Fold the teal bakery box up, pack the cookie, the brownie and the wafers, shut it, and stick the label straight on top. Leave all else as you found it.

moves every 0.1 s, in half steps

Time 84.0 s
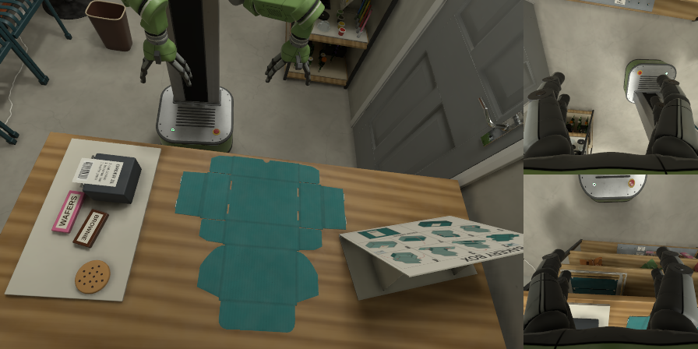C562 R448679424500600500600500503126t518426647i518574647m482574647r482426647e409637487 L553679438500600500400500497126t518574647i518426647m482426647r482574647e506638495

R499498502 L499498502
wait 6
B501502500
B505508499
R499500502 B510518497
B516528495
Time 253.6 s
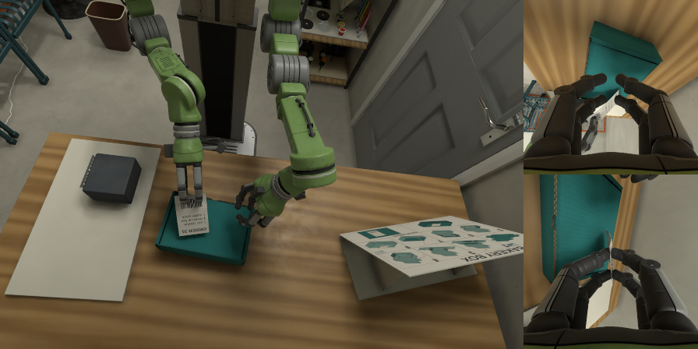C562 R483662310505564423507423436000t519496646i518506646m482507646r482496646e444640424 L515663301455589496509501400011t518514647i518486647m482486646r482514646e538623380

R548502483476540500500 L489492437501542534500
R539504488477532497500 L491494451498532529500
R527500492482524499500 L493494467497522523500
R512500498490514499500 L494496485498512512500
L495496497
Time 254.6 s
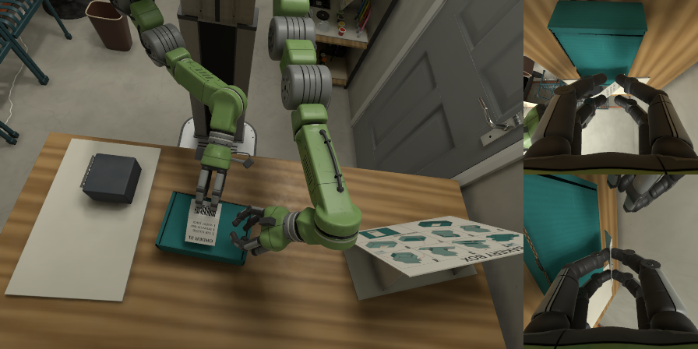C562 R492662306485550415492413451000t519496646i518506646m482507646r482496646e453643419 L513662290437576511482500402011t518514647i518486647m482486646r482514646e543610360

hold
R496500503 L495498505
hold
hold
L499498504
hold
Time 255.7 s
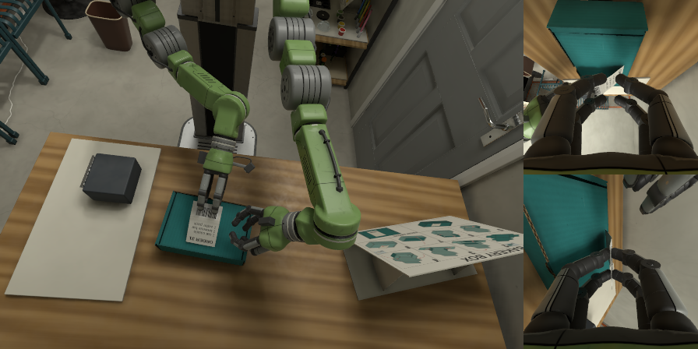C562 R492668307482552416491414449000t519496646i518506646m482507646r482496646e454643419 L512662290437576511483500402011t518514647i518486647m482486646r482514646e543610360

R499530508506500499500 L468512501
R498528512508500499500 L441524500
R500526514510500499500 L419534498
R500524514512500496500 L411542499
R500520516512500496500 L410546505
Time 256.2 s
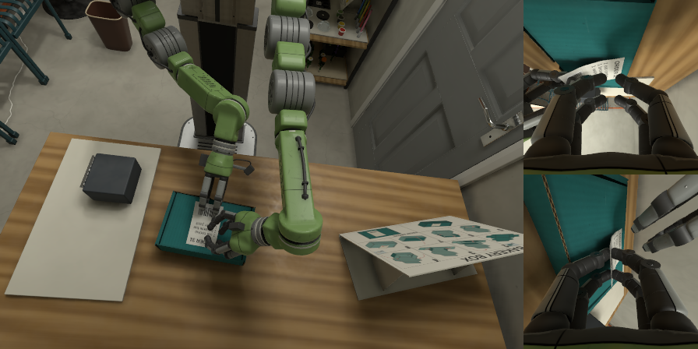C562 R492676310483559421490419442000t519496646i518506646m482507646r482496646e454644419 L495670289437576512482501402011t518514647i518486647m482486646r482514646e536615359

R500514514510500499500 L425546511
R501506510 L449538511
L471530510
L489526508
L497520507
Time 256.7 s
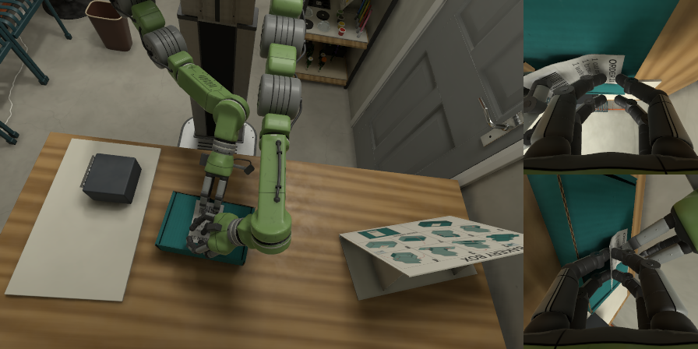C562 R493677311483561423490421440000t519496646i518506646m482507646r482496646e454644419 L486678291436576511482500402012t518513646i518486646m482486646r482514646e530620360

L501514506
hold
hold
R499498504t500510495i500484493m500486493r500514493
R499498506t500502499i500497499m500497499r500503499 Lt501501500
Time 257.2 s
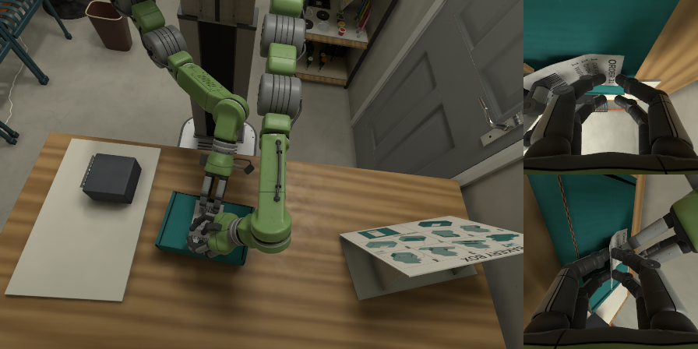C562 R493677311483561423490421440000t519495646i518507647m482507646r482496646e454644419 L486678291437577511483500401012t518513646i518485646m482486646r482514646e530620360

Rt500499500i500501500m500501500r500499500
Rt500498500i500501500m500501500r500499500 Lt501502501
Ri500502499m500502499r500498499 Li500501501
Rt500498499i500503499m500503499r500498499
Rt500492499i500507499m500508500r500491499
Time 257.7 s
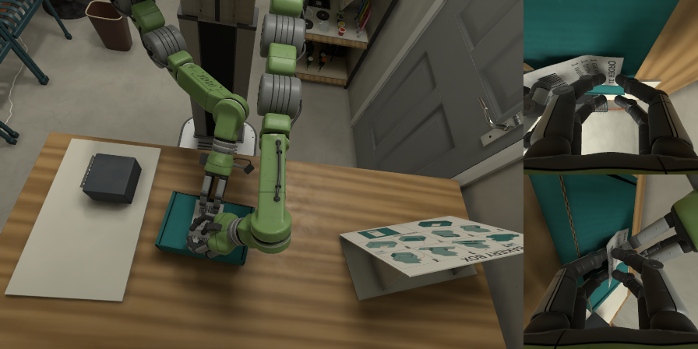C562 R493677312483561423490421440002t519492646i518509646m482510645r482492647e454644419 L486678291437577511483500402012t518513646i518485646m482486646r482514646e530620360

Rt500485499i500512500m500513501r500484499
R501496504t500484500r500483499 Lt502502501i500502501
R502496512t500488500m500506501r500486499
R505494523t500493499r500490498
R507496533t500497499i500499500m500499500r500497499 Lt501503501
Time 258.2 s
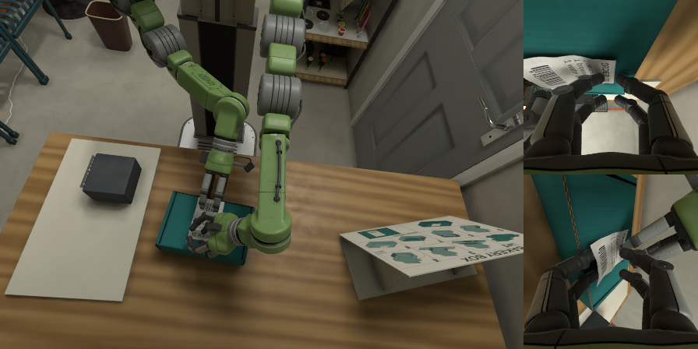C562 R493677313483561423490421440031t519474646i518520646m482521647r482474646e453644420 L486678291437577511483500402013t519513646i518484647m482486646r482514646e530620360

R507496535t500508498i500490497m500491497r500511497 Li500505499
R508488539504500499500t500518495i500478491m500478491r500526492
R509472547510500497500t500526490i500467483m500468483r500536484 Li500505499
R508466543510500497500t500520492i500475487m500475487r500528486 Li500507499
R505480523506500499500t500508498i500490497m500489496r500512497e502508502 Li500502500e500484498
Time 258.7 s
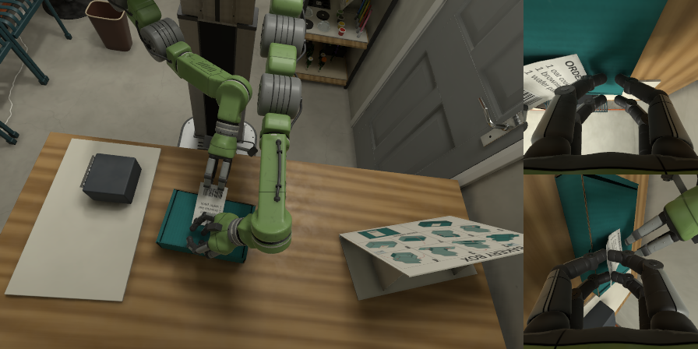C562 R495672323484564425489424437000t519491641i518502640m482505641r482494640e451643424 L486678291437577511483499402010t519513646i518487647m482486646r482514646e530620360

R501496506t500501501i500498500m500495499r500503501e505514495 Lt501504502e501472494
Rt500498502i500501502m500498501r500498503 Le501470490
R498498500502500500500t500495503i500506503m500502502r500494503 L499512506
R503478524508500499500t500494502i500507503m500504501r500492503 L500496512
R507452549516500498500i500508503m500506502 L501478522t501505502
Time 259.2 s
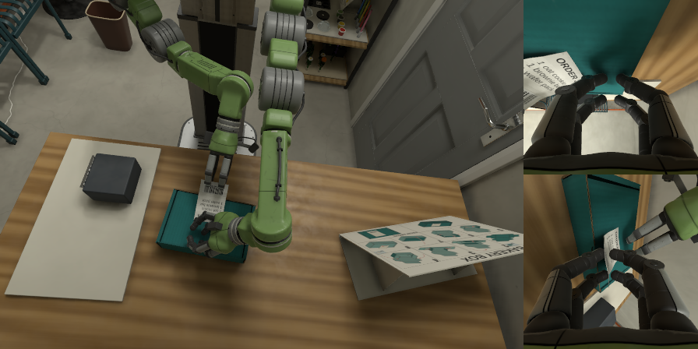C562 R495671325484567427489425434004t519486645i518506643m482507643r482490645e452643424 L486678291437577511483500401011t519515647i518487647m482486646r482514646e530615360

R510440557518500497500t500497501i500507502m500507502r500495501 L504468540i500499500
R507448549516500498500t500498501i500505502 L508470555t499499500
R505470534510500499500m500504502r500498501 L512482565t499497499
R502486516t500498500i500503501m500503501r500498500 L511492561i500499500
Rr500498501 L506498542
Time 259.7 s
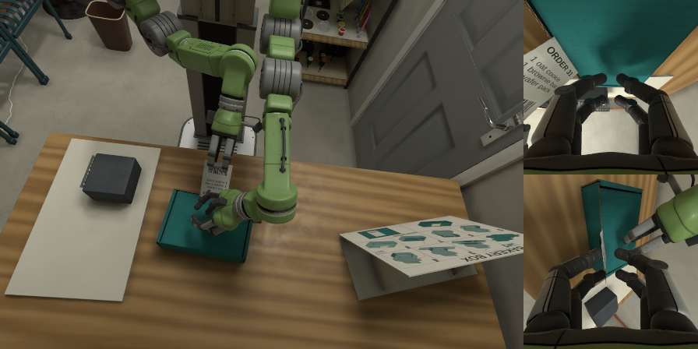C562 R497661334486574434488433427015t519482646i518513646m482515646r482484646e452638425 L488673303437577510483499401013t519515647i518487647m482486646r482514646e531621374

L503500518
Rm500501500
R498500500
Rr500501499
Rt500504499i500495498m500494498r500507497
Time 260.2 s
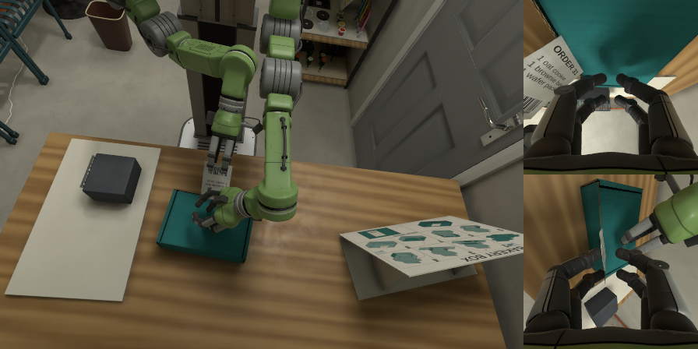C562 R497662334485574435488433427018t519481646i518515646m482516646r482484646e452638425 L488673305437576511483500402013t518515647i518486647m482486646r482514646e531622376

Rt500508498i500489496m500489496r500512495
Rt500510496i500485494m500485494r500514494
Rr500510496 L500498502
Rt500506498i500492497m500492497r501506498 L513492494
Rt499504500i500495499 L532482483
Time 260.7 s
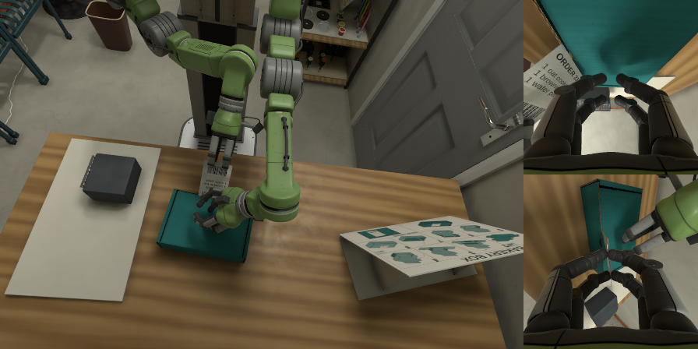C562 R497662334485574435488433427000t519489643i518503642m482506643r482493642e452638425 L490672304437577511483500402013t518515647i518486647m482486646r482514646e532621375

R497488494494500501500e500498498 L553472472e523490466
R498478484486500502500i500495498r501506498 L567466464
R493478469478500503500m500493497 L575466459
R491484453472500504500t500504498i500494497 L575462459
R486502433470500504500r501506498 L562470467500502500500
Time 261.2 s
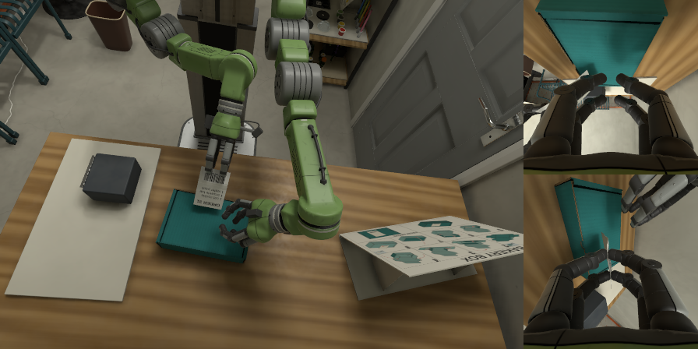C562 R496657326484563424489422438000t518490644i518503643m482506643r482493643e452640425 L508664294436576512482500402013t518515647i518486647m482486646r482514646e540614365

R482518418470500504500 L547474475
R483526422476500503500 L526484486
R485524440482498503500m500492497 Le506522497
R491514465 Le498530502
R494506489r501505499
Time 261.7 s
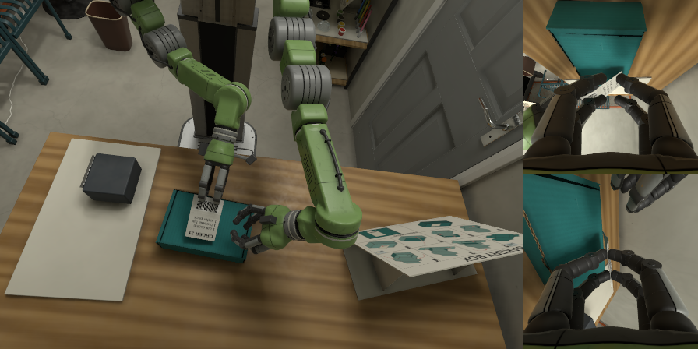C562 R493662309483550415492414451000t518490644i518503643m482506643r482493643e453644421 L513662291436576512482500402013t518515647i518486647m482486646r482514646e543611361

hold
Ri500494496
R498500502
R498512498
R497526494502500500500i500494497m500492496
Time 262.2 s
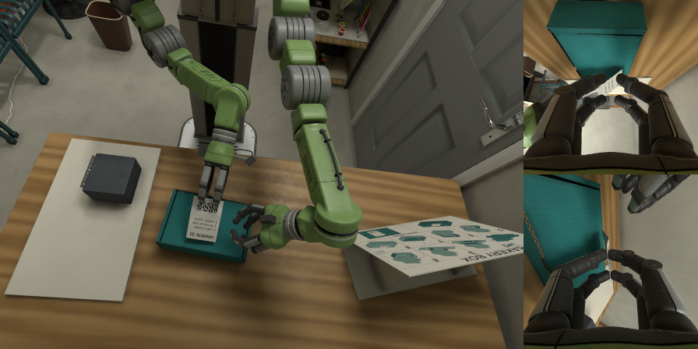C562 R493664309483550415492414451000t518490644i518503642m482505644r482493644e453644420 L513662291436576512482500402013t518515647i518486647m482486646r482514646e543611361

R497534496504498499500
R496532503t500503499 L497498505
R497530507504500497500 L478506503
R499528510508500497500 L456518500
R500526512510500499500 L431530498
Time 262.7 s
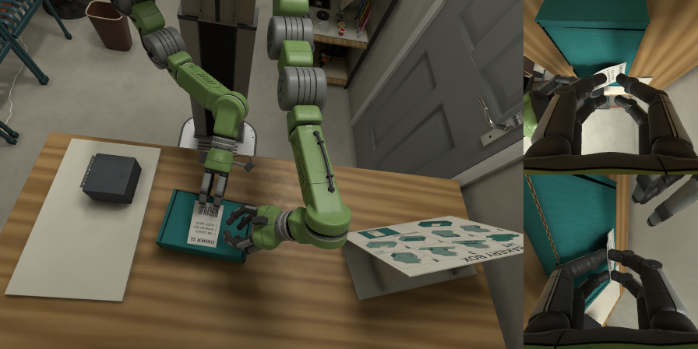C562 R493672310484554418491416446000t518490644i518503642m482505643r482493644e453646420 L507664291436576512482500402013t518515647i518486647m482486646r482514646e541613361

R498524514512500498500 L415536496498498500500
R500522514512500498500 L409544501
R500518516512500498500 L414548508
R502512514 L435542512
L459534512
